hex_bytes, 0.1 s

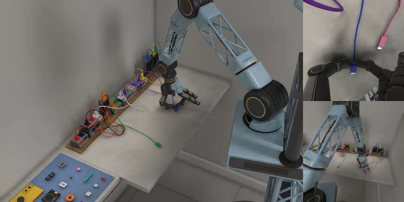R 105 1464 1838, 16 99 0, 97 -16 16, 12, tips 0 -19 157, 30 125 157, 0 17 160, -30 125 157. Base. Camera 2290, -1 61 79, 100 2 0

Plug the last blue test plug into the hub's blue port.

800800800800800800F7680081A7FA8008008008007ED800800800800800800800
